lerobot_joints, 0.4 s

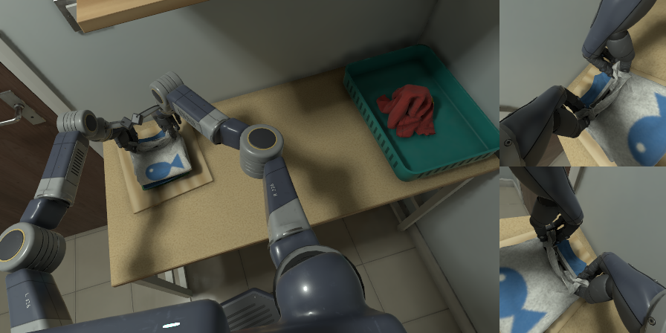R joints 4 84 -80 27 83 -65 0, 700 -68 893, -23 -2 -97, 90 38 -22, 3, tips 15 34 126, 23 52 126, 3 53 126, -13 47 121, -28 49 109. L joints 3 85 -81 26 84 -65 1, 699 57 893, -23 2 -97, -90 38 22, 2, tips 16 -40 123, 22 -57 126, 4 -57 125, -12 -51 122, -27 -53 109. Torso joints 534. Base. Camera 68 -142 1687, 45 -12 -88, -41 -91 -9
{"right_j1.pos": 4.3, "right_j2.pos": 84.3, "right_j3.pos": -80.3, "right_j4.pos": 26.7, "right_j5.pos": 82.8, "right_j6.pos": -64.8, "right_j7.pos": -0.3, "right_grip.pos": 3, "right_thumb_x.pos": 15.3, "right_thumb_y.pos": 34.4, "right_thumb_z.pos": 125.7, "right_index_x.pos": 22.7, "right_index_y.pos": 52.1, "right_index_z.pos": 126.2, "right_middle_x.pos": 3.3, "right_middle_y.pos": 52.6, "right_middle_z.pos": 126.0, "right_ring_x.pos": -12.7, "right_ring_y.pos": 47.0, "right_ring_z.pos": 121.5, "right_little_x.pos": -27.9, "right_little_y.pos": 49.5, "right_little_z.pos": 108.9, "left_j1.pos": 2.8, "left_j2.pos": 84.6, "left_j3.pos": -81.3, "left_j4.pos": 26.0, "left_j5.pos": 83.5, "left_j6.pos": -64.5, "left_j7.pos": 1.0, "left_grip.pos": 2, "left_thumb_x.pos": 15.7, "left_thumb_y.pos": -40.2, "left_thumb_z.pos": 123.3, "left_index_x.pos": 21.7, "left_index_y.pos": -56.8, "left_index_z.pos": 125.6, "left_middle_x.pos": 4.1, "left_middle_y.pos": -56.8, "left_middle_z.pos": 124.5, "left_ring_x.pos": -12.2, "left_ring_y.pos": -51.2, "left_ring_z.pos": 121.8, "left_little_x.pos": -27.3, "left_little_y.pos": -52.7, "left_little_z.pos": 109.1, "t1.pos": 534.5, "forward.pos": 0.0, "left.pos": 0.0, "turn_left.pos": 0.0}

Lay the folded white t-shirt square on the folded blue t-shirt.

{"right_j1.pos": -1.0, "right_j2.pos": 82.7, "right_j3.pos": -78.5, "right_j4.pos": 15.7, "right_j5.pos": 83.6, "right_j6.pos": -62.2, "right_j7.pos": -6.9, "right_grip.pos": 0, "right_thumb_x.pos": 17.9, "right_thumb_y.pos": 66.8, "right_thumb_z.pos": 112.0, "right_index_x.pos": 19.3, "right_index_y.pos": 34.4, "right_index_z.pos": 118.0, "right_middle_x.pos": 4.4, "right_middle_y.pos": 43.9, "right_middle_z.pos": 121.4, "right_ring_x.pos": -12.6, "right_ring_y.pos": 46.5, "right_ring_z.pos": 121.2, "right_little_x.pos": -27.8, "right_little_y.pos": 49.4, "right_little_z.pos": 108.9, "left_j1.pos": -2.4, "left_j2.pos": 82.9, "left_j3.pos": -79.6, "left_j4.pos": 15.1, "left_j5.pos": 84.2, "left_j6.pos": -61.9, "left_j7.pos": -5.4, "left_grip.pos": 0, "left_thumb_x.pos": 18.2, "left_thumb_y.pos": -61.7, "left_thumb_z.pos": 113.9, "left_index_x.pos": 20.5, "left_index_y.pos": -41.4, "left_index_z.pos": 119.5, "left_middle_x.pos": 4.7, "left_middle_y.pos": -51.4, "left_middle_z.pos": 122.4, "left_ring_x.pos": -12.2, "left_ring_y.pos": -52.0, "left_ring_z.pos": 121.8, "left_little_x.pos": -27.3, "left_little_y.pos": -52.7, "left_little_z.pos": 109.1, "t1.pos": 534.4, "forward.pos": 0.1, "left.pos": 0.0, "turn_left.pos": 0.0}
